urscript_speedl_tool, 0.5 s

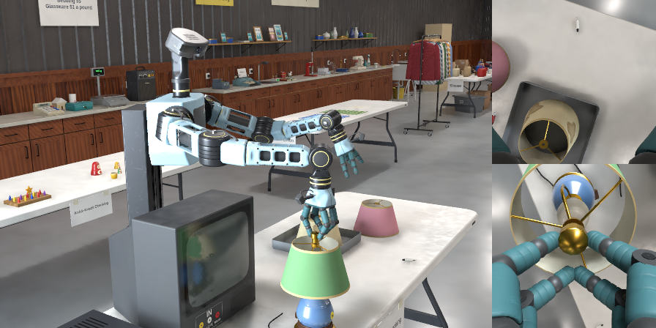R 199 551 1554, -1 100 0, -64 0 77, 20, tips 19 -19 131, 19 18 131, -19 6 127, -19 -5 127. L 410 515 2133, 44 89 -13, -29 0 -96, 112, tips 19 94 113, 19 -94 113, -19 -94 113, -19 93 114. Base. Camera 857, 0 22 98, 100 2 0

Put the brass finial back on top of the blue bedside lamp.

speedl(in_tool([0.016, -0.034, 0.000, -0.01, 0.00, 2.06]), a=5) # right
rq_move(243) # right
set_thumb([0.000, 0.000, 0.000]) # right
set_index([0.000, 0.000, 0.000]) # right
set_middle([0.000, 0.000, 0.000]) # right
set_ring([0.000, 0.000, 0.000]) # right
speedl(in_tool([0.000, 0.000, 0.000, 0.00, 0.00, 0.00]), a=5) # left
rq_move(0) # left
set_thumb([0.000, 0.000, 0.000]) # left
set_index([0.000, 0.000, 0.000]) # left
set_middle([0.000, 0.000, 0.000]) # left
set_ring([0.000, 0.000, 0.000]) # left
set_base([0.000, 0.000, 0.000])
